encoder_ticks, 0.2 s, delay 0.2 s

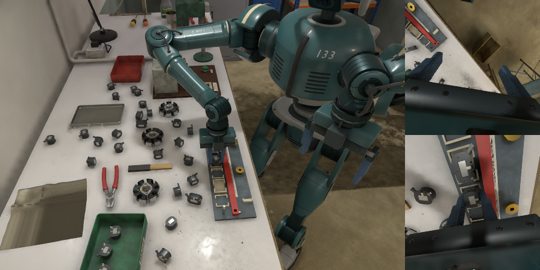R joints 90 37 -115 125 -105 70 -140, 328 -122 837, 0 0 -100, -76 65 0, 29. L joints -29 130 48 121 125 -82 54, 351 225 1101, 0 0 -100, 0 100 0, 110. Torso joints 387. Base. Camera 847 340 1568, -52 -53 -67, -71 71 -1
3075,2470,739,3465,855,2840,458,29,1722,3527,2589,3426,3473,1118,2665,110,387,0,0,2048

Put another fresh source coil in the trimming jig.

3067,2468,735,3459,846,2835,459,0,1722,3527,2589,3426,3473,1118,2665,110,387,0,0,2048
